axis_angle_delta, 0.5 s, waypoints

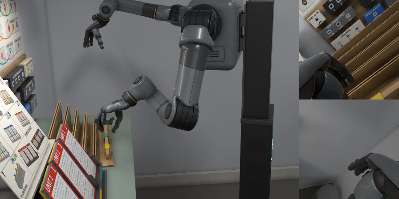R 723 -395 357, 0 0 -100, 91 -42 0, 96, tips 17 -13 122, 29 106 123, 6 107 125, -18 107 121. L 450 128 118, 20 10 -97, -89 -39 -23, 30, tips 17 -24 124, 26 -70 125, 6 -70 124, -13 -40 66. Base. Camera -176 1572 689, 29 -92 -28, -96 -29 -4

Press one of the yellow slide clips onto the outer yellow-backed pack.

right position: 0.0 0.0 0.0
left position: 0.7 -2.1 -5.1; rotation: 0.32 -0.94 -0.15 3.0; gripper: 3.0; thumb: 0.0 0.0 0.0; index: 0.0 -0.1 0.0; middle: 0.0 0.0 0.1; ring: 0.0 -0.1 -0.1
base: 0.0 0.0 0.0
